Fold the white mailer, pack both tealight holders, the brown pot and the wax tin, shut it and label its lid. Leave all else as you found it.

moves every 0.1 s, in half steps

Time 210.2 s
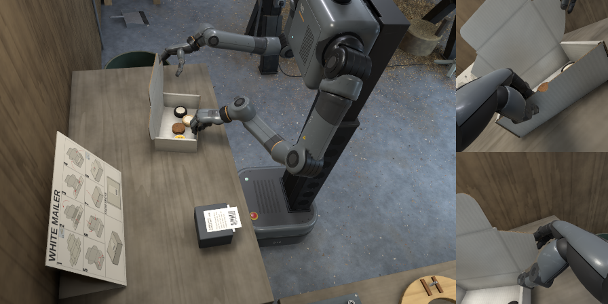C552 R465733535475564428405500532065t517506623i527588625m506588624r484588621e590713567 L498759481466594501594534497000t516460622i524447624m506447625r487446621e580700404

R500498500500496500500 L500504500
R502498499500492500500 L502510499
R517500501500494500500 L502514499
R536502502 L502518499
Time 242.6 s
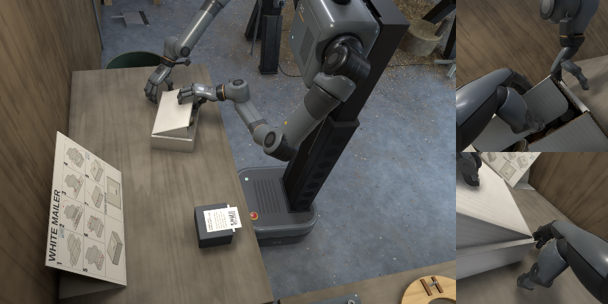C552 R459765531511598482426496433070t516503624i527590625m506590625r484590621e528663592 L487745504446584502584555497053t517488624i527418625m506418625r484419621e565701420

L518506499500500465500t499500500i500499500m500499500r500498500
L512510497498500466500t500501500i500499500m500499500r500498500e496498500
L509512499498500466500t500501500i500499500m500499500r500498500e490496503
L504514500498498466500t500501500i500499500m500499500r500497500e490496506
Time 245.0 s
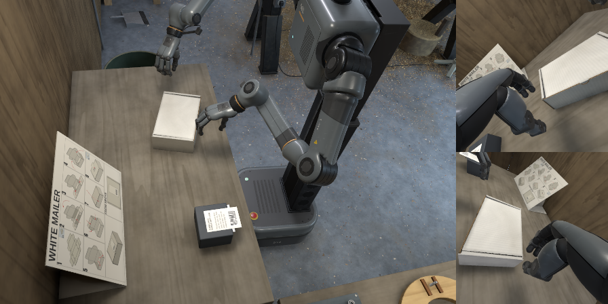C552 R469733533504600495454497411020t517529623i525565624m506567624r485569621e536640607 L511736461483598493597518518064t516493624i527413625m506413624r484413621e585691391

R501560443512460512500t499496501i500504501m500501500 L547500399496484512500e576446440
R501546467507476508500 L546498402496484509500e572438445
L546498402496484509500e569430451
L546498402496484512500e563420457
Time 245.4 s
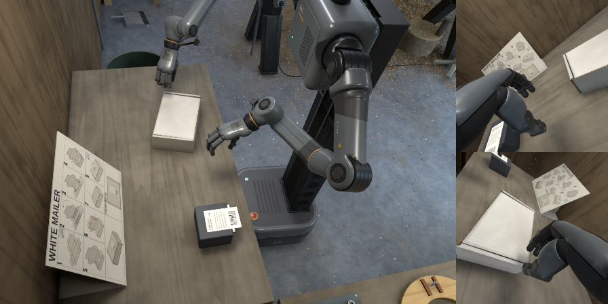C552 R468740527500600500468500405025t517526623i525568625m506568624r485569621e530646601 L521735439476596488592527529064t516493624i527413625m506413624r484413621e601678379

L549498403496484512500e555414464
L548500401496484512500e547410469
L545500400496484512500e535408477
L544500403496484512500
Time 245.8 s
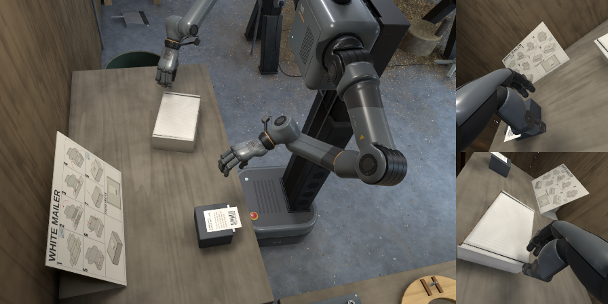C552 R469740527499600500467500405025t517526623i525568625m506568624r485569621e531646601 L531735417468593483585536538064t516493624i527413625m506413624r484413621e611658372

L546500402496484512500
L548500401495484510500
L546498402495486510500
L545498400496484512500
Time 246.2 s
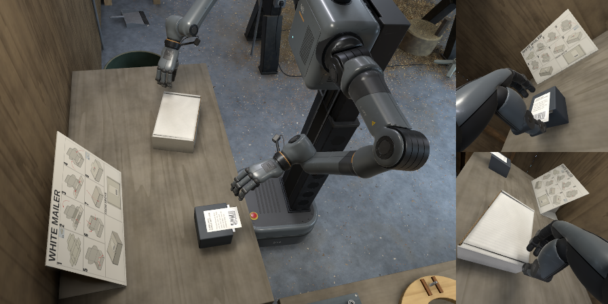C552 R469740527499600500467500405025t517526623i525568625m506568624r485569621e531646601 L540734396463590476577544546064t516493624i527413625m506413624r484413621e614640370

L541498410497486511500
L527500444497490507500
L511500479
hold
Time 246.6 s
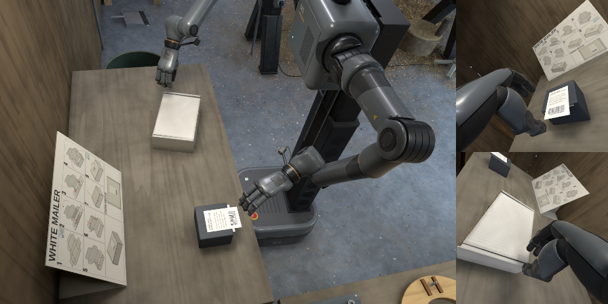C552 R469740527499600500467500405025t517526623i525568625m506568624r485569621e531646601 L545734385460588473572548550064t516493624i527413625m506413624r484413621e613632371

L499500503500500500500
hold
Rt500502500i500498500m500498500r500497500 L500502500500502500500t501499500i500503500m500503500r500502500
R500500500t501504499m500499500 L499514498497510507500t501493500i499508500m500508500r501508500
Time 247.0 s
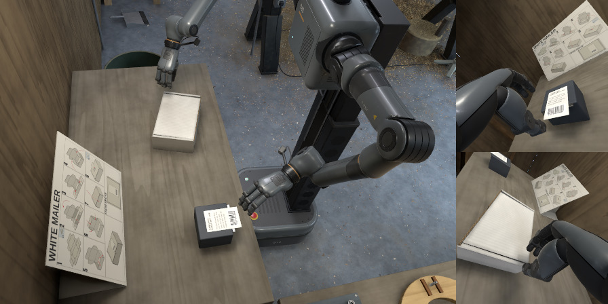C552 R469740527499600500467500405024t517527623i525567625m506567624r486567621e531646601 L545734386459587473572549549062t517493624i527414625m506415624r484414621e613633371

Rt501515496i499492498m500497499r500497500 L500528500493518516500t500489500i499512500m500512500r501512500
Rt500502500i500498500m500499500 L503534501492524521500t500490500i499512500m500512500r501512500
Rt501510497i500494498m500497499 L503534498492524521500t500490500i499512500m500511500r501511500
Rt500493502i500503501m500500501 L502536499493524519500t500490500i500505500m500505500r501506500
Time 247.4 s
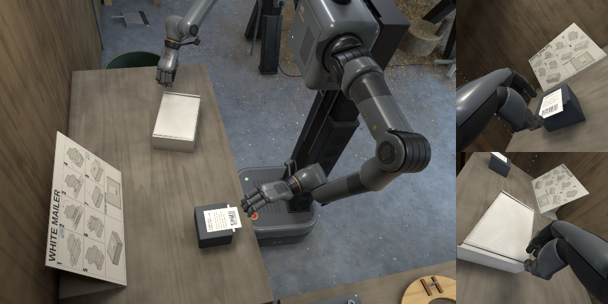C552 R469740527499600500467500405011t517536621i525561623m506564624r486565621e531646601 L544741385443578476571562533035t517481624i526429625m506429624r485429621e617643371

L500536500493524519500t500496500i500502500m500501500r500504500
L499536498493524519500t501492498i499507499m500503500e499552505
L497536499493522519500t500498500i500502500m500502500
L495540499493518519500t501491498i500505499
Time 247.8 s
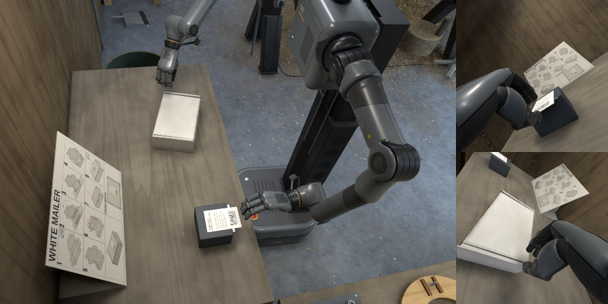C552 R469740527499600500467500405020t517529623i525565625m506565625r486565621e531646601 L543749385429568482565574517025t517474623i525433624m506432624r485431621e618654372

L491542496494512518500t501481495i499509498m500505499
L476526496497506511500t500501500i500499500m500500501
L468510494m500499501
L471502494500500500500t499512503
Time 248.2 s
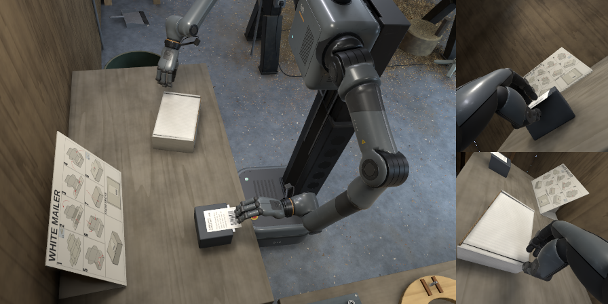C552 R469740527499600500467500405020t517529623i525565625m506565625r486565621e531646601 L538753384423562484561578513022t517471623i525434624m506432625r485431621e617664374

L481500495
L491498496m500500499
hold
L501500502
hold
